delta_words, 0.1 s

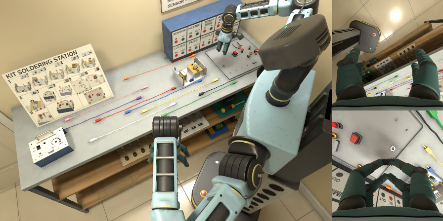R 273 859 951, 1 100 1, -44 1 -90, 18, tips 19 -16 130, 19 18 131, -19 5 130, -19 -5 130. L -31 747 283, -1 100 0, -99 -1 13, 112, tips 19 66 131, 19 -66 131, -19 -66 131, -19 66 131. Base. Camera 963, -4 84 54, 100 5 0

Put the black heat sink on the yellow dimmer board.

R left 84 up 3 near 19 cw 16 close 15t500516493i500475489m500479488r500521488 L left 1 away 1 tipaway 0 B500500500
